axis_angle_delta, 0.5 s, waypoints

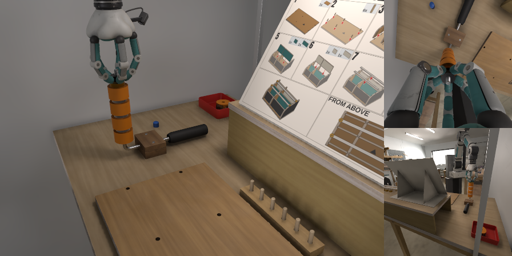R 563 -114 221, 0 0 -100, -97 -25 0, 23, tips 0 -20 145, 19 -6 145, 12 16 145, -10 15 145, -18 -6 145. Base. Camera -80 -498 455, 85 26 -45, 30 -96 0

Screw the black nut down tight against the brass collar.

position: 0.0 0.1 0.1; rotation: 0.00 -0.02 -1.00 15.1; gripper: 0.8; thumb: 0.0 1.0 -0.5; index: -1.4 0.4 -0.8; middle: -0.4 -1.3 -0.7; ring: 0.3 -1.1 -0.5; little: 1.0 0.4 -0.5
base: 0.0 0.0 0.0
